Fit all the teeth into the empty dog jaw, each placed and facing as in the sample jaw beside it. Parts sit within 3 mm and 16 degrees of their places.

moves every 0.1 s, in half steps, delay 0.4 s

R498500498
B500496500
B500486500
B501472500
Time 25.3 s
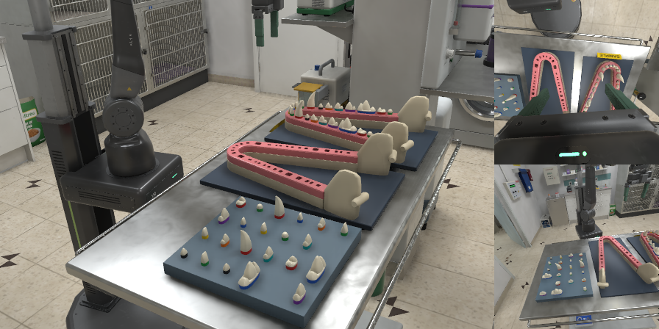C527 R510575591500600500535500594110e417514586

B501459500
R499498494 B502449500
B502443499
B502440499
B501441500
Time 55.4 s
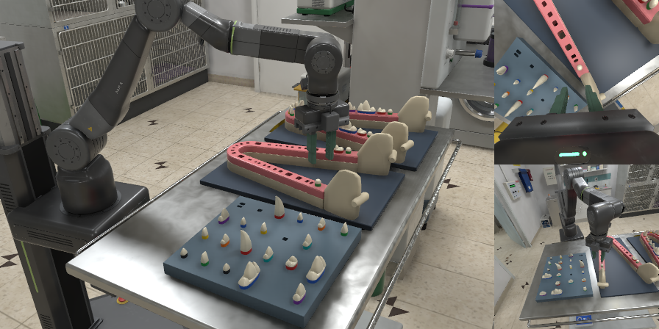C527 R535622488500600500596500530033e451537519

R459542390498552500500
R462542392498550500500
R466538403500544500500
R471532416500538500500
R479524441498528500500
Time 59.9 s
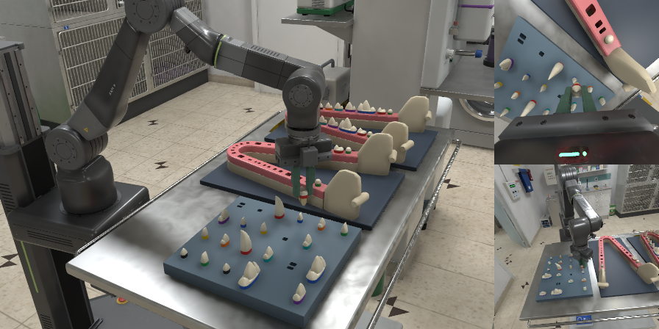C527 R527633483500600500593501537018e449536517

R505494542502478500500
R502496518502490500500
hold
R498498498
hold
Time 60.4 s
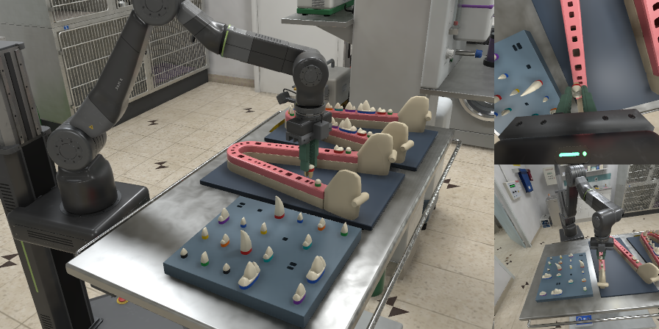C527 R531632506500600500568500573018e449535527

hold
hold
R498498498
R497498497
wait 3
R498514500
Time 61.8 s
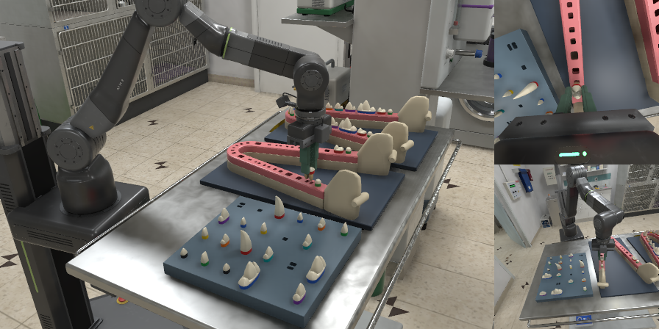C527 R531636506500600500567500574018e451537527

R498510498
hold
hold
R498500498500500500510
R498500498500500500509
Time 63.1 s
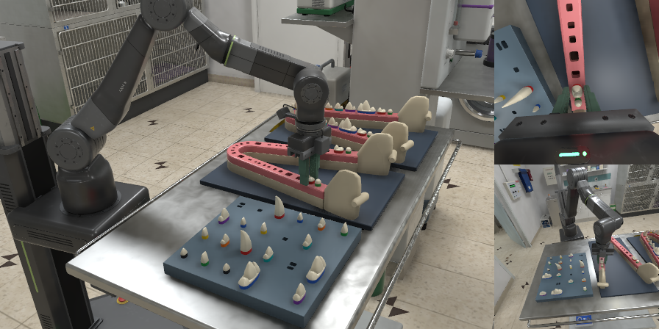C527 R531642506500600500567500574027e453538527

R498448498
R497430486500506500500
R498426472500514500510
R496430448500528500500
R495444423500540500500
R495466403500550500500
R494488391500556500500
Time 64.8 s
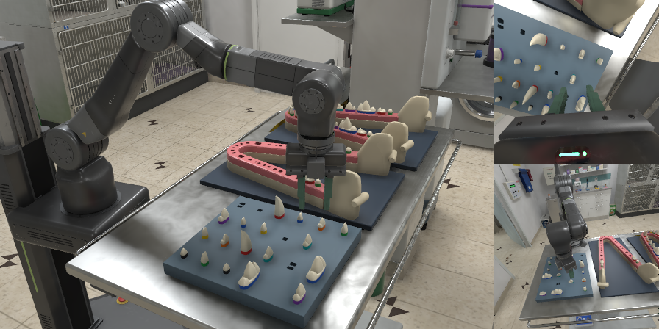C527 R529631448500600501598500480037e456548497

R498508484498508498500
R498500498498502498500
hold
hold
R500498502
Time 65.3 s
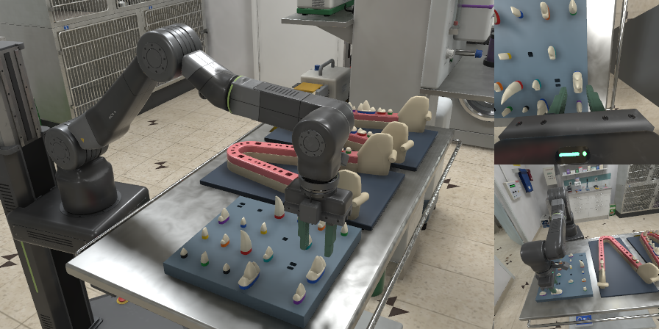C527 R528638431500600501587501451037e459556488

hold
R498506502
R498522502
R500534502
R500536502
R498534502
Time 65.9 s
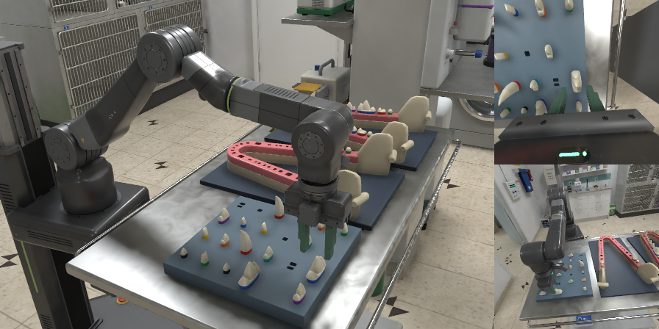C527 R528639431500600500587500450037e459556488

R498530502
R498520500500500500463
R498510500
hold
R498500502
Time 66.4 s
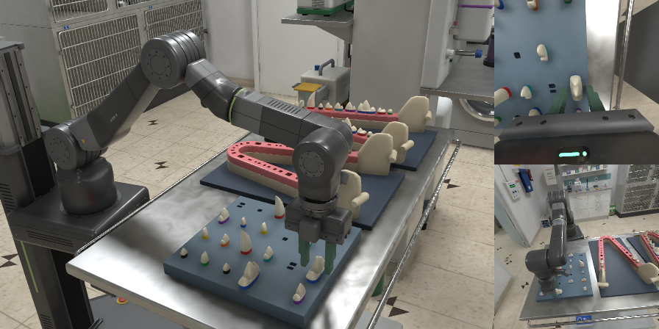C527 R528648431500600500587500450037e461559487

hold
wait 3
R498476502
R499452504
R499440515500496500500
R501442531500488500500
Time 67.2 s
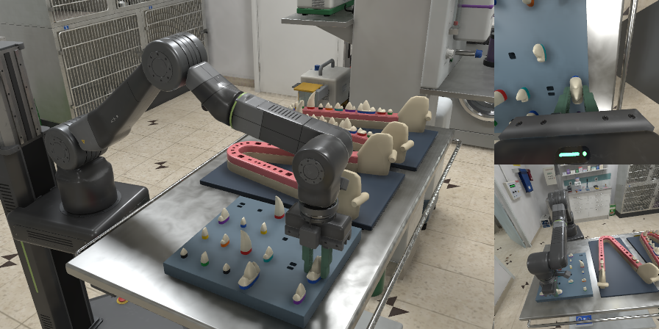C527 R528650431500600500587500450023e461560487

R504444556500476500500
R508444582500466500500
R509446607500456500500
R512446618500450500500
R513448622500450500500
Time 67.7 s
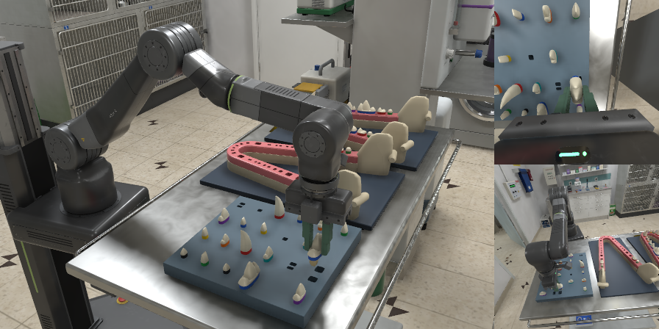C527 R529636437500600500591500459023e458553492

R511452623500450500500
R511456623502448500500
R512462620502448500500
R512474620500450502500
R511482623500450502500
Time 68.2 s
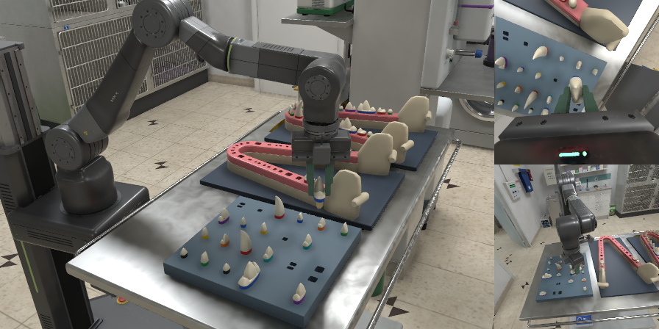C527 R533622469500600499600500503023e453541510

R511496623502448500500
R512508620502448500500
R512522618500450500500
R512530620500450500500
R511534621502448500500
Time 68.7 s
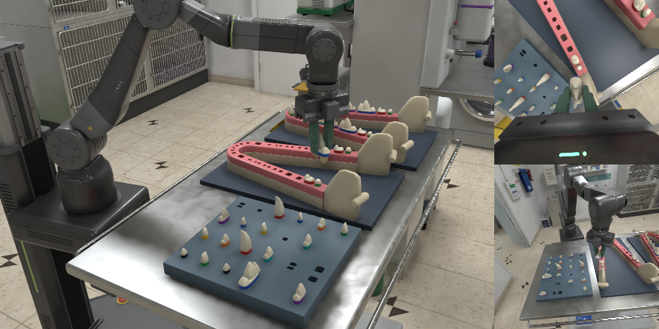C527 R537616502500600500586500551023e450536526

R510536619502450500500
R509536607502456498500
R508530590500462498500
R504524563500472500500
R502518538502482500500
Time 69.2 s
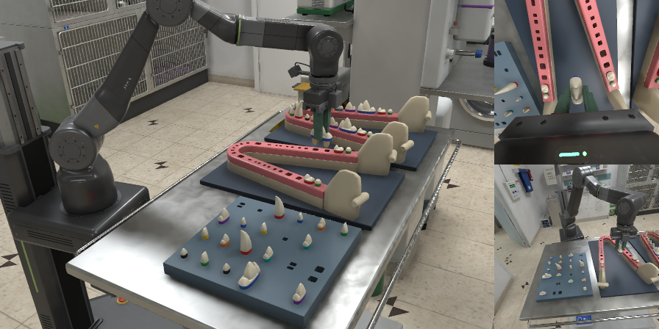C527 R542625535499600500552501585023e454539540

R502510516502492500500
hold
hold
hold
hold
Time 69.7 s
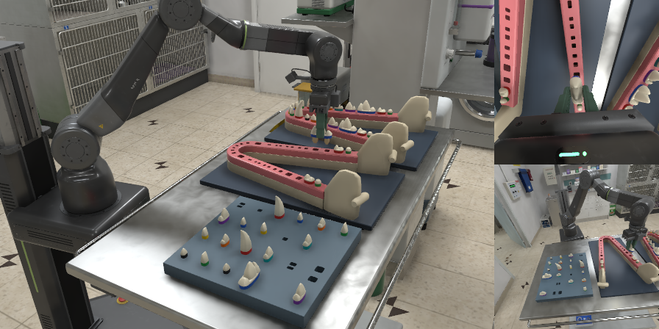C527 R544632551500600500531500595023e456543548

R496512499
R496526499
R498530498
R498526498
R498522498
R498520498
R496516499
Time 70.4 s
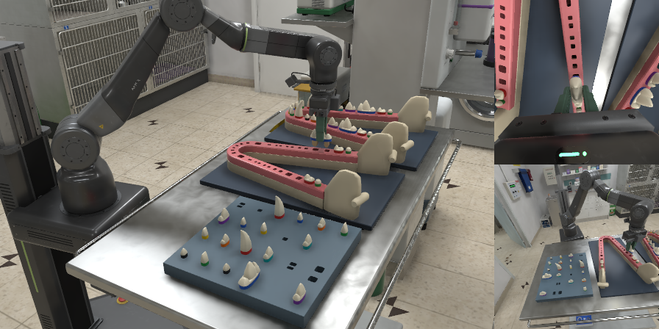C527 R544636551500600500531500595023e458544548

R496508499
R496502499
hold
hold
R496500499500500500510
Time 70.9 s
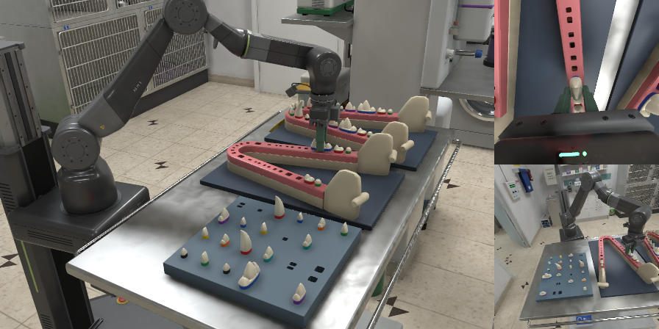C527 R544641551500600500531500595023e459545548

R496500499500500500508
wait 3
R498498498
hold
hold
R498472498
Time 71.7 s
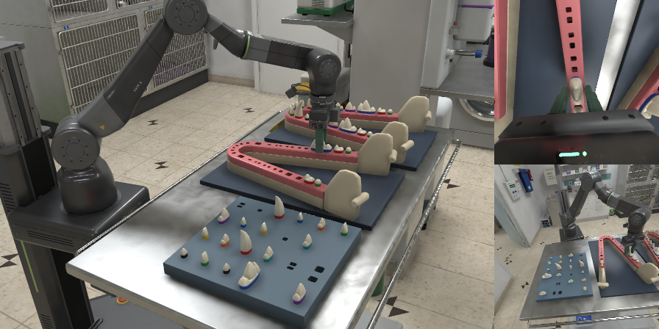C527 R544642551500600500531500595031e459545548

R497446497
R493436487500504500500
R490440472500512500506
R480452447500522500500
R468468423500530500500
R462484402500540500500
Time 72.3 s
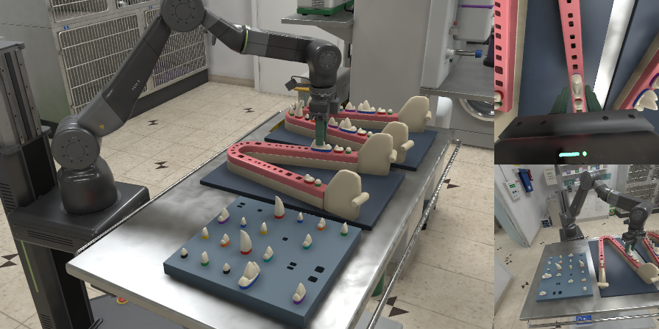C527 R543633550500600500532500595031e456543547

R460494392500544500500
R457502389500546500500
R456506387500546500500
R456508387500546500500
R456510387498546500500
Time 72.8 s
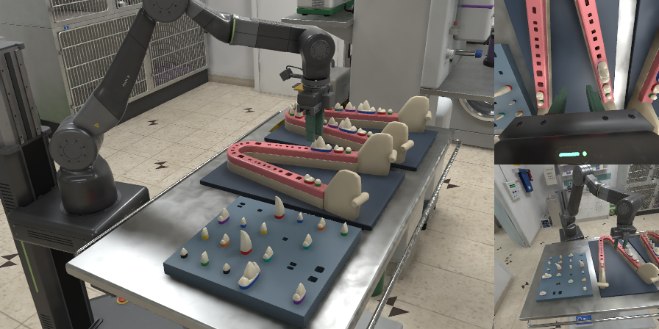C527 R535626528500600500560500580037e449535537

R458508386498546500500
R456508387500546500500
R456506387500546500500
R457504389498546500500
R459502388498546500500
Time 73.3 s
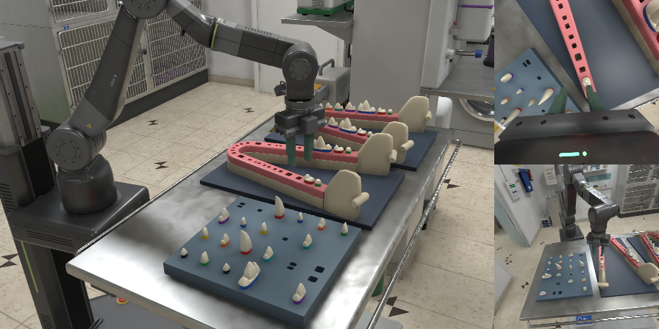C527 R523628497500600500589500546037e443531524

R457502389500546500500
R457502389500546500500
R457504389498546500500
R459510388498546500500
R459514390500544500500
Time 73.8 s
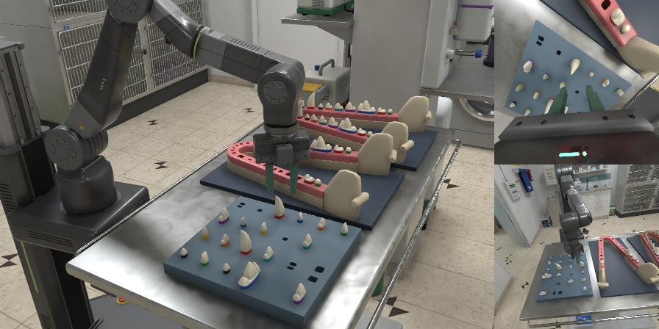C527 R511630467500600501600500504037e440531510

R461520400500540500500
R467526415498534500500
R477528442498524500500
R486522466498516500500
R493512487
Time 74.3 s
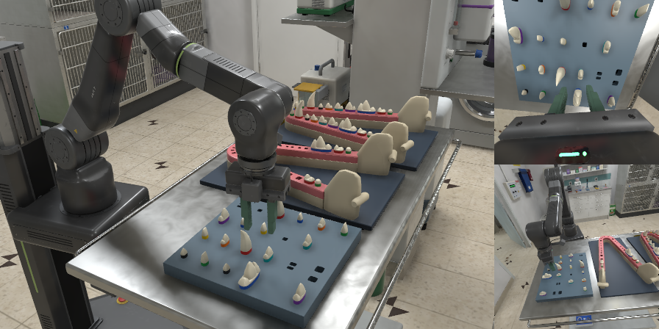C527 R499633437500600501593500462037e439536495

hold
R498498502
hold
hold
hold
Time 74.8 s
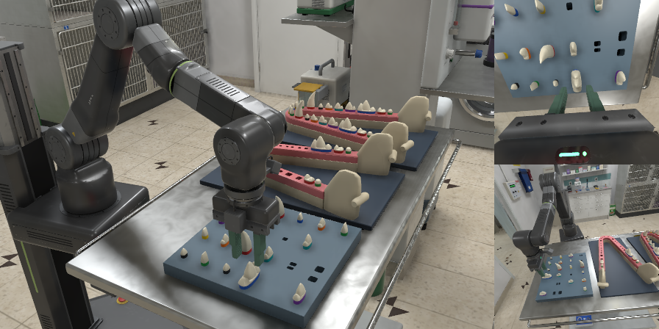C527 R496638427500600500587500450037e440539489

R499498504
R499498506
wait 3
R498514500
R498530500
R500538500
R500536502
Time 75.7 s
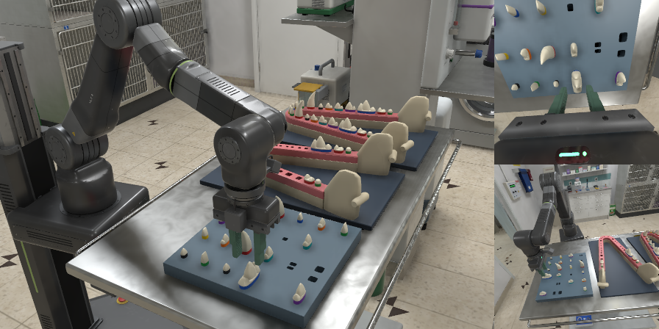C527 R496638428500600500587500451037e440539490

R498530502
R497526503500500498463
R498516502
R498506502
hold
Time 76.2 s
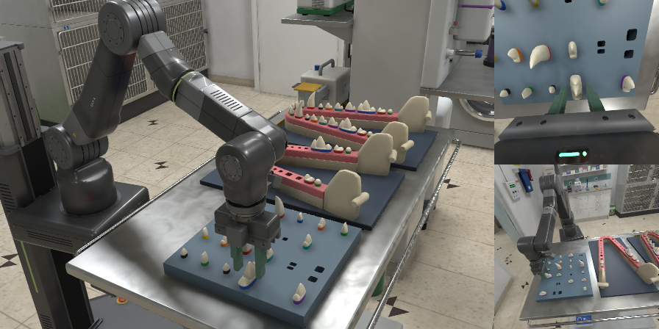C527 R496648428499600500587501451037e443542487

hold
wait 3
R500476500
R500452502
R501440514500496500500
R505444530500488500500
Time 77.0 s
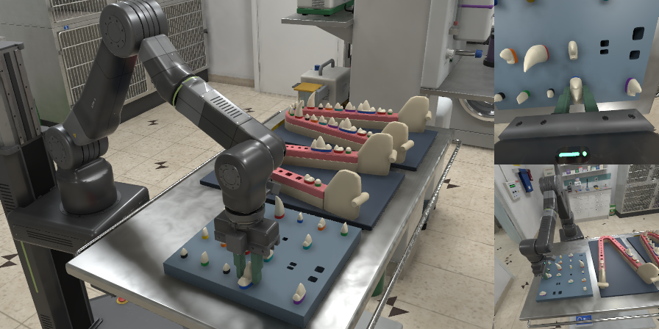C527 R496650428500600500587500450023e443542487

R514448554500476500500
R522450579500466502500
R526456599500458500500
R529462610500452500500
R530470614500450500500
